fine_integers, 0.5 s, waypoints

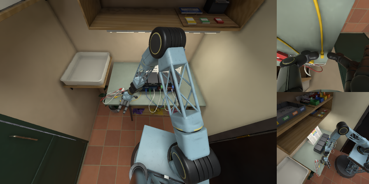R 414 519 9, -22 50 -83, -96 -28 8, 23, tips 0 -24 158, 30 125 156, 0 23 160, -30 125 157. Base. Camera 8 224 899, 53 16 -83, 28 -96 0
41434,51866,915,-21930,16917,7286,2304,0,-2375,15752,3034,12503,15635,0,2260,16030,-3034,12492,15659,0,0,0

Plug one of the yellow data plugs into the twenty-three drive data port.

41391,51840,865,-21815,17044,7322,1388,0,-1920,15808,3034,12495,15643,0,1810,16030,-3034,12423,15726,-11,2,4
